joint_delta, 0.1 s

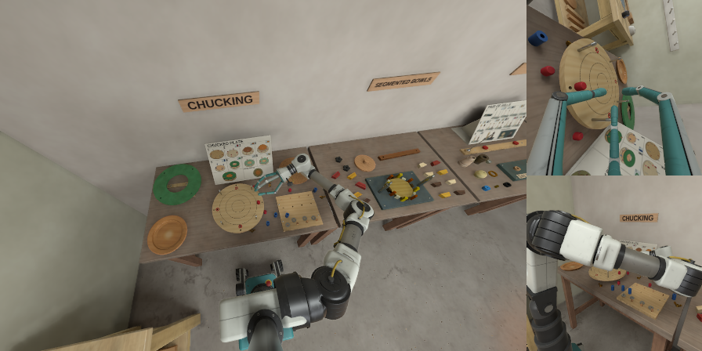R joints 63 50 -74 78 -35 76 130, 532 -63 138, -25 91 -34, 63 42 65, 35, tips 0 -24 199, 21 12 199, -21 12 199. Torso joints 329. Base. Head -10 58. Camera 90 -22 1005, 52 -9 -85, -17 -98 0

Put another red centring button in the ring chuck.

R606395460348404647381501i500500500m500500500 B500500500 E500500
